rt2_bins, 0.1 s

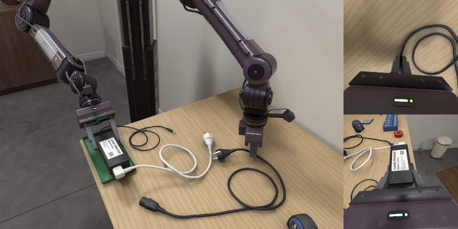R 580 35 77, 68 50 -54, 59 -80 1, 60. L 537 492 39, 3 16 -99, 97 -22 0, 6. Camera 1105 282 606, -79 -7 -61, -10 100 1

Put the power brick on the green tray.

0 123 125 125 129 128 128 140 128 127 127 130 127 128 255
